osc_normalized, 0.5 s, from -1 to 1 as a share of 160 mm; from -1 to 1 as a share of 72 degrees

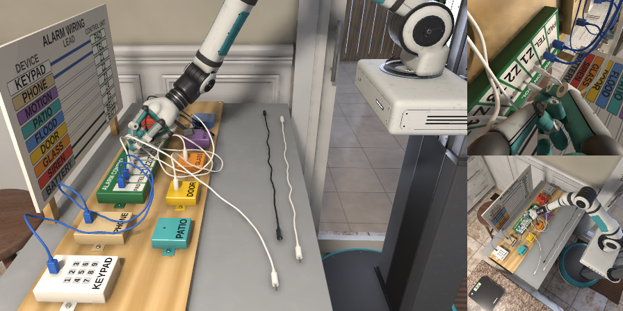R 757 112 934, 65 54 -54, 71 -17 68, 17, tips 0 32 88, 5 -5 142, -5 -9 126, -6 2 141, 18 4 103. Base. Camera 459 944 1377, 4 -87 -49, -100 -4 -1

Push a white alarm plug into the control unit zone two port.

[-0.033, -0.018, -0.054, -0.082, 0.103, 0.006, 0.72, 0.000, 0.000, 0.000, 0.000, 0.000, 0.000, 0.000, 0.000, 0.000, 0.000, 0.000, 0.000, 0.000, 0.000, 0.000, 0.000, 0.000, 0.000]
